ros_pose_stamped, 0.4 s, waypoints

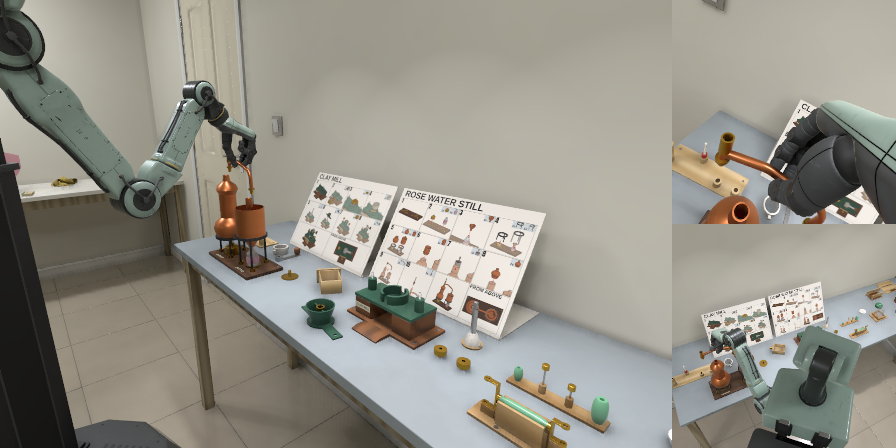R 369 502 334, -10 21 -97, 72 69 8, 7, tips 20 41 148, 31 68 150, 8 67 150, -13 52 68. Base. Camera 809 -779 486, -9 96 -27, 100 9 -1
pose: {position: {x: 0.3688, y: 0.5024, z: 0.3335}, orientation: {x: -0.383, y: -0.916, z: -0.079, w: 0.087}}
gripper: {position: 0.0069}
thumb: {thumb_x: 0.0198, thumb_y: 0.0413, thumb_z: 0.1482}
index: {index_x: 0.0306, index_y: 0.0676, index_z: 0.1497}
middle: {middle_x: 0.0077, middle_y: 0.0670, middle_z: 0.1498}
ring: {ring_x: -0.0134, ring_y: 0.0521, ring_z: 0.0676}
base: {forward: 0.0000, left: 0.0000, turn_left: 0.000}

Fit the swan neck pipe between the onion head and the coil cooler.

pose: {position: {x: 0.3783, y: 0.4409, z: 0.3490}, orientation: {x: -0.382, y: -0.917, z: -0.072, w: 0.087}}
gripper: {position: 0.0000}
thumb: {thumb_x: 0.0203, thumb_y: 0.0523, thumb_z: 0.1452}
index: {index_x: 0.0296, index_y: 0.0622, index_z: 0.1479}
middle: {middle_x: 0.0078, middle_y: 0.0608, middle_z: 0.1465}
ring: {ring_x: -0.0134, ring_y: 0.0522, ring_z: 0.0676}
base: {forward: -0.0002, left: 0.0000, turn_left: 0.000}
